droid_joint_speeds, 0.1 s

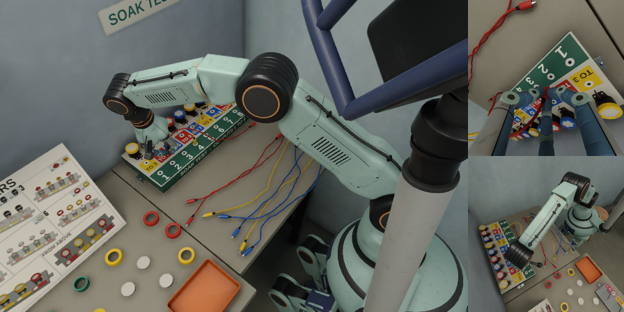R joints -21 39 62 -18 78 11, 557 154 100, -4 -27 -96, 96 24 -11, 5, tips 0 -11 146, 8 6 145, -7 6 146. Torso joints 169. Base. Camera -1 489 781, 43 -49 -76, -77 -64 -3

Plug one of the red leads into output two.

[0.00, 0.02, 0.08, -0.01, -0.09, 0.03, 0.90, 0.000, 0.000, 0.000, 0.000, 0.000, 0.000, 0.000, 0.000, 0.000, 0.000, 0.000, 0.000, 0.00]
